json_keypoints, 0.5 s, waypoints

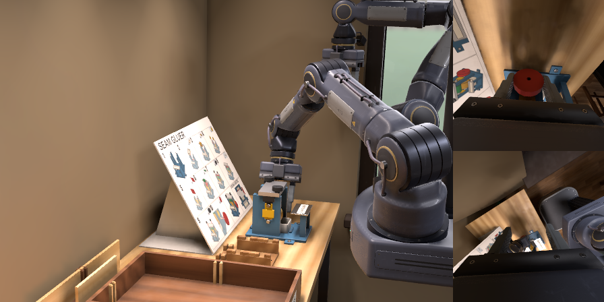R 252 -382 352, 0 0 -100, -91 42 0, 67. L 393 -207 46, 0 34 -94, -100 0 0, 53. Base. Camera 105 1397 552, 26 -94 -21, -96 -27 2
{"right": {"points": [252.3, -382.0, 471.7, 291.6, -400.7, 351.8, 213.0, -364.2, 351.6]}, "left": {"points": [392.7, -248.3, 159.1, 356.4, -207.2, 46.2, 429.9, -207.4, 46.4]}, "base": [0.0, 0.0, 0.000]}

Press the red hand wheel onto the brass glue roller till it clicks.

{"right": {"points": [252.4, -382.6, 471.5, 291.8, -401.3, 351.6, 213.2, -364.8, 351.4]}, "left": {"points": [392.7, -251.2, 159.6, 349.6, -210.4, 46.5, 437.1, -210.7, 46.8]}, "base": [0.0, -0.1, 0.000]}
